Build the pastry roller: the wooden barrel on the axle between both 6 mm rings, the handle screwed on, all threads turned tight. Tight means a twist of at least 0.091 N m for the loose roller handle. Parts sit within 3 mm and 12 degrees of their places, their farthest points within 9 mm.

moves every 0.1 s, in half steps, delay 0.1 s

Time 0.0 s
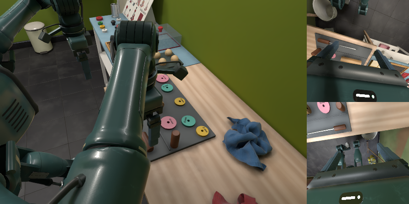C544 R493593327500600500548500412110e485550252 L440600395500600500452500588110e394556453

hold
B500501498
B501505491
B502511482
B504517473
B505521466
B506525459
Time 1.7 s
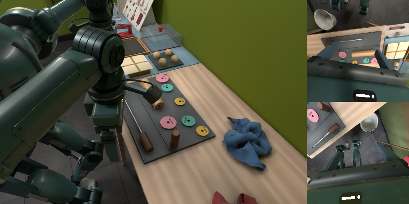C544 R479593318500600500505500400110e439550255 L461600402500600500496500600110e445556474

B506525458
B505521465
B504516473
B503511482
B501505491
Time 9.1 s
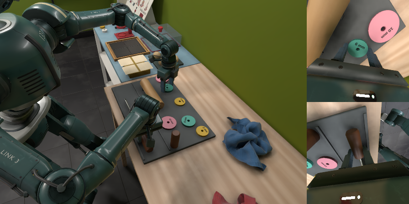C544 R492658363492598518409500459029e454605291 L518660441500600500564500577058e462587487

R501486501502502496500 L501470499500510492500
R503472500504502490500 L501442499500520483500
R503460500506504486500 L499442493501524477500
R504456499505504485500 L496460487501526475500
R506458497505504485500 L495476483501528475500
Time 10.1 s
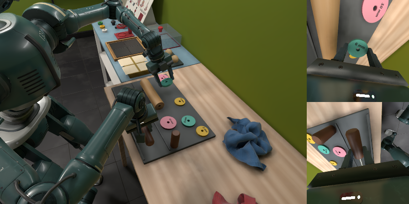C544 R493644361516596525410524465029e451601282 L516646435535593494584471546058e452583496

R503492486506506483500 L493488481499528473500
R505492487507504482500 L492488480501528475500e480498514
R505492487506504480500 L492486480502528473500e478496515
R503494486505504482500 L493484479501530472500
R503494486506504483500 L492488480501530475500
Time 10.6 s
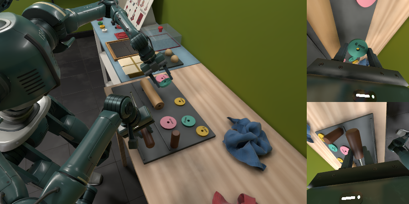C544 R494642358533590529414541471029e445602275 L515643429554582483583450523058e446583501

R505492487506504483500 L492486480501528475500
R503490486505506482500 L492486480501528475500
R503490486505506482500 L491486481499528473500
R502492487505504482500 L489486480499528473500
R503492486505504482500 L488486478501528475500
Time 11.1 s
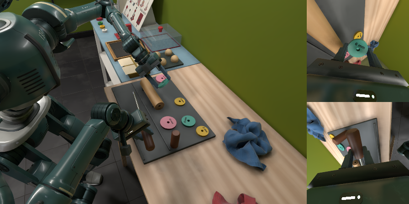C544 R496640354548582531420556477029e439603269 L512639424566568467572431502058e440584505

R503492486507504482500 L489484480501528475500
R505490487507504482500 L489484480501530475500
R502492487505504482500 L488486478499530473500
R502492487505504482500 L488486478499528473500
R502490487505504482500 L486484477502528473500
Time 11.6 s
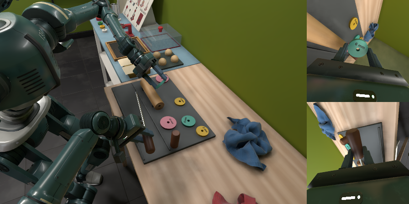C544 R496639351562571533430569483029e432605264 L509635418569551449552416485058e434585507

R503490486506506483500 L486484477502528473500
R503490486506504483500 L484484477499528473500
R503492486505504482500 L483486480499528473500
R502490487506504480500 L481486480501528475500
R500490489507504482500 L479488481501528475500
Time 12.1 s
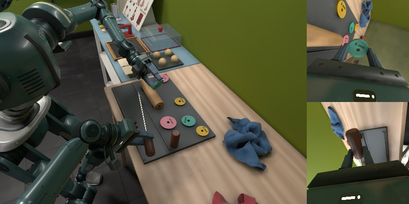C544 R497636347574558534442581489029e425608261 L505631412564536432524407474058e431587509

R500490492505504485500e467542503 L482492484499524479500
R500492497503502489500e456582523 L485496490500518483500
R501492501502500490500e441616548 L486496491500516486500
R502492496503502489500e425634575 L486496491500516486500
R502494487505504487500e407646611 L483498491500518483500
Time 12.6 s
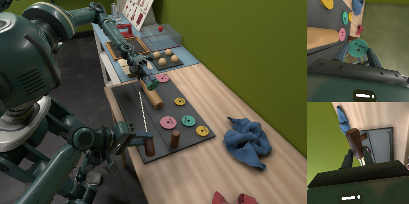C544 R498634346581547535452587494029e414624264 L501630409555526420503404471058e427593509

R502496482505506487500e405630632 L480498491499520479500
R502496479503508486500e418594628 L478496491499524476500
R502492482503506483500e434558602 L475496491501526475500
R502490484506506480500e447534570 L475496488501528475500
R500488486506506480500e457518544 L473496487499528473500
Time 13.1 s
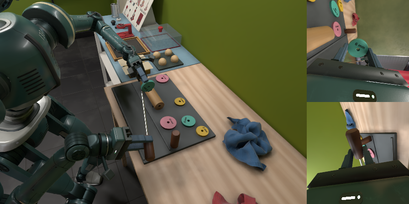C544 R498633341588535532463593500029e393652293 L495629406541517410477407472058e421604508

R500488486505504482500e464510529 L472498488499528473500
R500488486505504482500 L471498489501528475500
R502490487506504483500 L471498489502528473500e502528487
R502490487505504485500e477504516 L472498488502528473500
R502492490505502487500e480504522 L473500489501526477500
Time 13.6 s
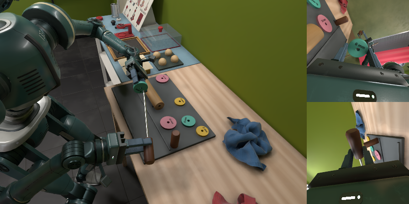C544 R498630337594518529479598506029e383654300 L487629403519510402449416481057e420612506

R499494493504502490500e483502519 L478498491499522482500
R499496496502502493500 L486500494500514489500
hold
hold
hold
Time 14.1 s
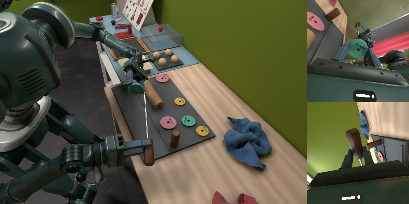C544 R498629336595512528486599508029e380655304 L483629401507509401438423489057e422615503

hold
L523490495
L544480491500498500500
L544480488
L530488488
L515494483
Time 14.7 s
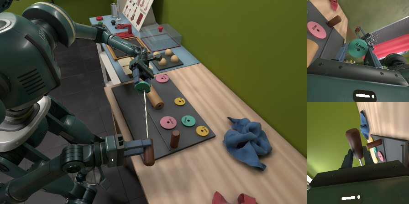C544 R498629336595512528485599508029e380655304 L491625400507509401438423488057e427617501

L506500483
L502502479499498499500
L502502476
R500500500 L501502472
L501502472
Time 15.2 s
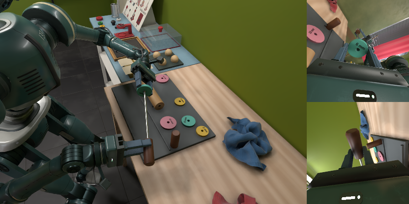C544 R498629336595512528486599508029e380655304 L493625394508508401438423488057e430619498

L500502480
hold
hold
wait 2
L500500500500500500513
hold
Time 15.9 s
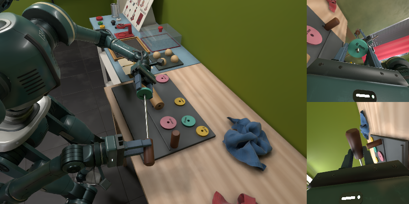C544 R498629336595512528485599508029e380655304 L493626391508508401438423488057e432621496

hold
hold
L500498520
L497496552503502500500
L500498564510502496500
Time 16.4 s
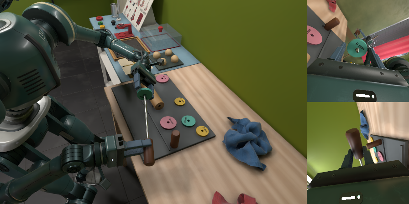C544 R498629336595512528485599507029e380655304 L493626392508508401438423488070e432620496

L510502551520504489503
L519504532530506485500
L522506520534506484500
L522508517534506484500
L522510517534508484500
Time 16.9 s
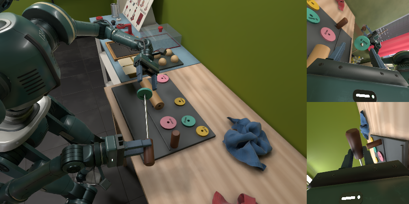C544 R498629336595512528485599507029e380655304 L496626404506527404430433476073e432611502

L519512517534508484500
L515514516534506484500
L511518517534506484500
L507522519534506484500
L504524518533506482500
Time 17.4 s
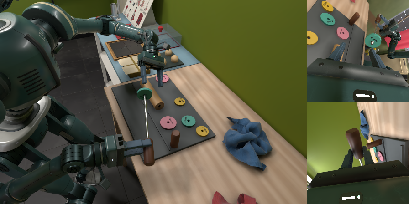C544 R498629336595512528485599507029e380655304 L500630408506555417420453463073e438605501

L501524518533506482500
L502524520534506484500
L504524518534506484500
L504522518533506485500
L504522518533508485500
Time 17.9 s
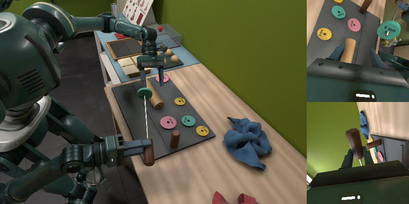C544 R498629336595512528485599507029e380655304 L501636414512577437412479457073e441602500

L504520518530506485500
L503516514526504486500
L501510510517504492500
L501504504509502497500
hold
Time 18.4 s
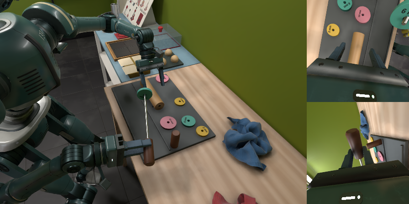C544 R498629336595512528485599507029e380655304 L502640418519588456409500459073e444602499

hold
hold
hold
L499526499500500500489
L499552499
L499562499499500501500
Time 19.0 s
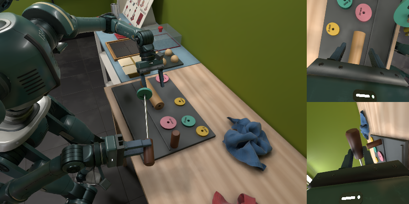C544 R498629336595512528486599507029e380655304 L502644418519588458409500459065e444602499

L500558497
L500554497
L500546500
L500528503
L500510500
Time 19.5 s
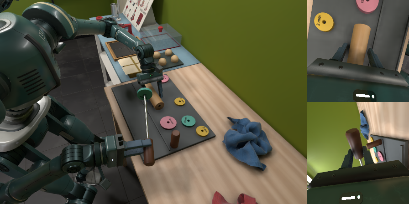C544 R498629336595512528485599507029e380655304 L502658417519588457409500459062e443607498

hold
L500498500500500500475
hold
hold
hold
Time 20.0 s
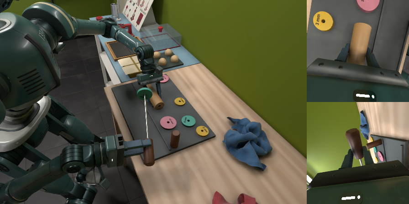C544 R498629336595512528485599507029e380655304 L502659417519588457409500459046e442608497

hold
hold
L497464500499502501500
L493430501500504506500
L487412504501512516500
L479412507499518525500
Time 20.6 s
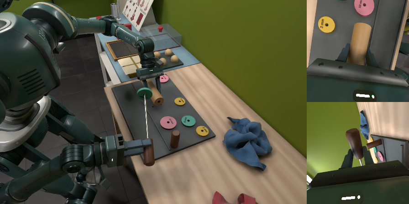C544 R498629336595512528486599507029e380655304 L501649418515589456408497461046e443605498

L473416506498522530500
L470420504498524532500
L469432496498526532500
L468448484499524531500
L468470475499520528500
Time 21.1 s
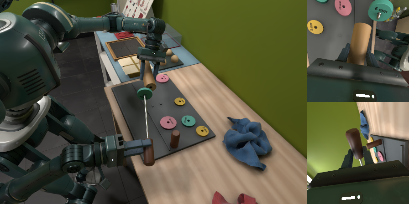C544 R498629336595512528485599507029e380655304 L494629418482587455406471481046e451600494

L474486473499516523500
L485496481
L493498493
L497498500500500500500
hold
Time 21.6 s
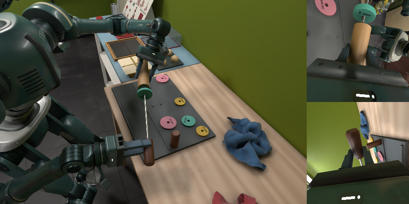C544 R498629336595512528485599507029e380655304 L489627413467584457410459490046e457601488

hold
L502502493
L503504486
L503502483503498500500
L503500483
L500500483500500500500
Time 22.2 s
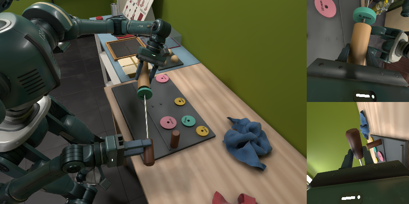C544 R498629336595512528485599507029e380655304 L490627411466584457410458489046e458601487

L502502484
L500500489
hold
R500498500503500500500
hold
